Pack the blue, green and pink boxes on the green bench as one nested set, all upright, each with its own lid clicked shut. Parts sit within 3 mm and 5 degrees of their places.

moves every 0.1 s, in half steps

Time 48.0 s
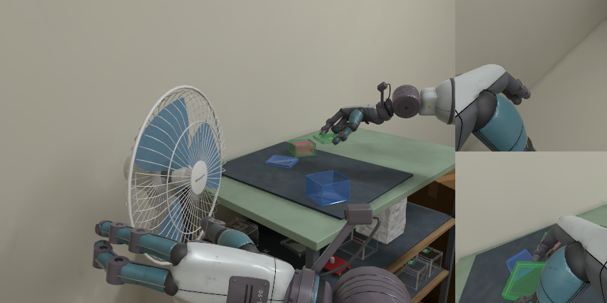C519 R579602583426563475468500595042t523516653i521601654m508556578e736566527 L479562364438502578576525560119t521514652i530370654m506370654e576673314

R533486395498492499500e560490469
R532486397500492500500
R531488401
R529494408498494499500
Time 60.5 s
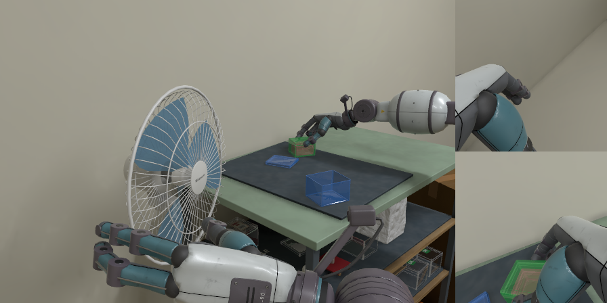C519 R564618627426565483475497597040t527517653i522601654m508556578e699577538 L479562363438502578576525560119t521514652i530370654m506370654e576673314

hold
R496548501
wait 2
R498554501
R498560501e494504500
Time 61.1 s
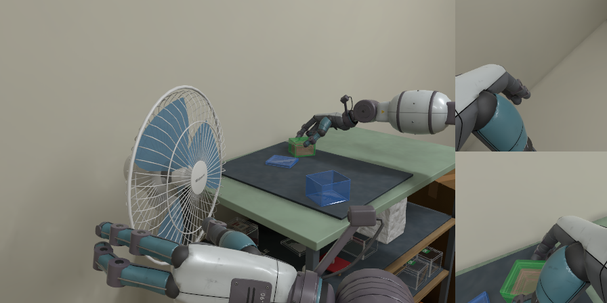C519 R564619627426565483474496597040t527517653i522601654m508556578e699577538 L479562363438502578576525560119t521514652i530370654m506370654e576673314

R498564501
R496568501
R496570501
hold
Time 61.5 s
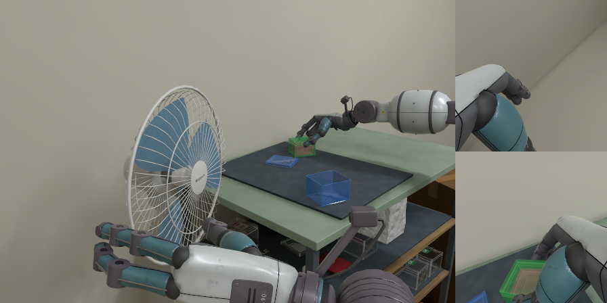C519 R564619627426565484474495597040t528517653i522601654m508556578e699577538 L480561362438502578576525560119t521514652i530370654m506370654e576673314

hold
R496558501
R496544501
R496532501
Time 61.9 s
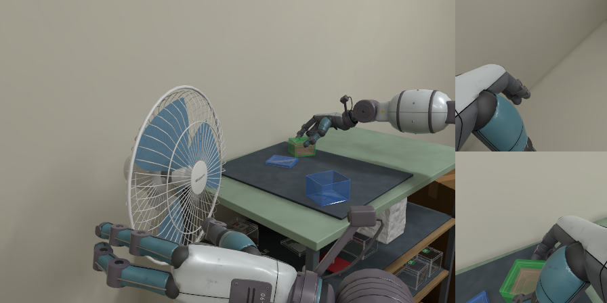C519 R564619627427566483474496597040t528517653i522601654m508556578e699576538 L479562363438502578576525560119t521514652i530370654m506370654e576673314

R498518501
R498510501
R498502501
R498498499
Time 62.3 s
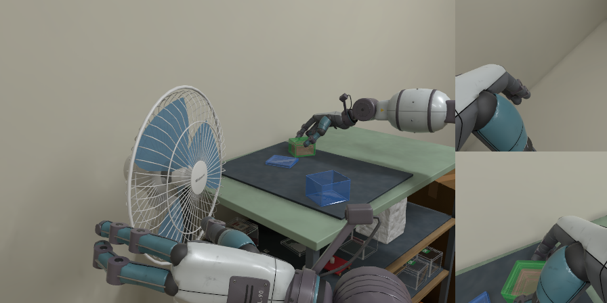C519 R564618627427566482475499597041t525517653i521601654m509556578e699576538 L479562364438502578576525560119t521514652i530370654m506370654e576673314

R500496500
hold
R500498500
Rt502534493
hold
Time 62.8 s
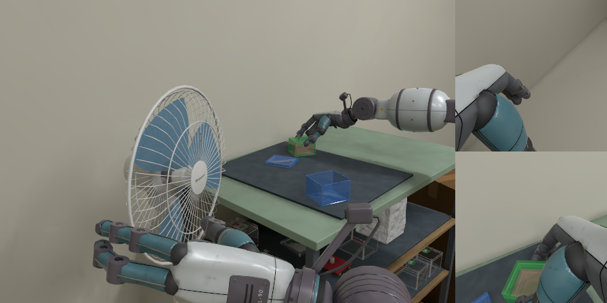C519 R563618627427565481475500597041t524517653i521601654m509556578e699576538 L479562364438502578576525560119t521514652i530370654m506370654e576673314

Rt502526496i504474497
Rt500509499i501491499
Rt499500500i500501500
Rt500499500
hold
Rt500499500i501500500
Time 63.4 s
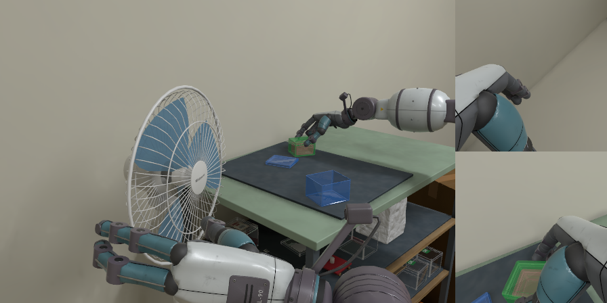C519 R563618627426565481475500597044t523515653i520603654m509556578e699576538 L479562364438502578576525560119t521514652i530370654m506370654e576673314

Rt500498500i500502500
Rt499492500i500506500m500499504
Rt499489499i500509500m500498509
Rt499492500m500498509
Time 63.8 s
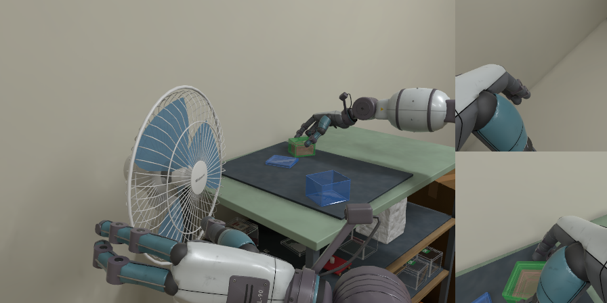C519 R563617627426565481475500597053t523508653i521609654m509555582e699576538 L479562364438502578576525560119t521514652i530370654m506370654e576673314

Ri501502500m500499509
Rt499500500m500500506
hold
Rm500501502
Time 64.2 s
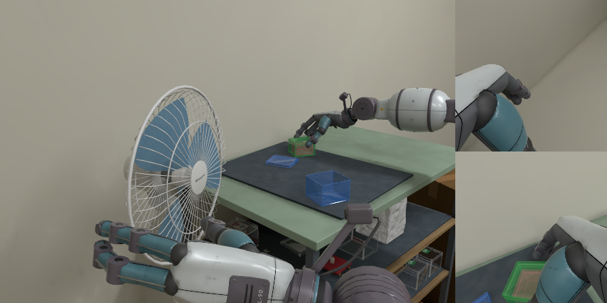C519 R563618627426565481475500597057t521505653i522611654m509554592e699576538 L479562364438502578576525560119t521514652i530370654m506370654e576673314

R500500500
R500496500m500500501
R500490500
R500480500
R501470498
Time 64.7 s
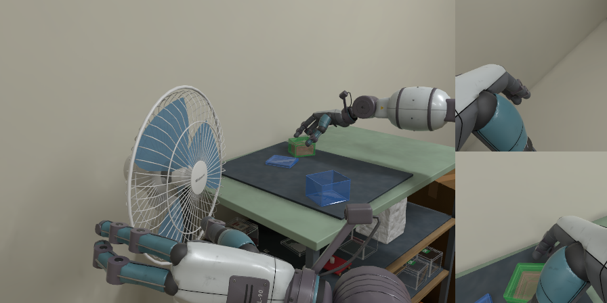C519 R564616627427565481475500597057t521505653i522611654m509554593e699575538 L479562364438502578576525560119t521514652i530370654m506370654e576673314

R504472486
R507482473
R512494458
R514500448
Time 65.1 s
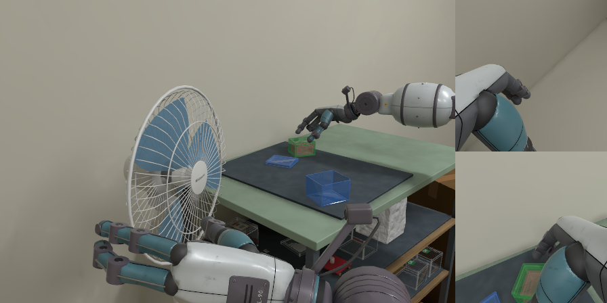C519 R565611622426565481475500597057t521505653i522611654m509554593e704573537 L479562364438502578576525560119t521514652i530370654m506370654e576673314

R513504452
R510504463
R503508480
R502514492
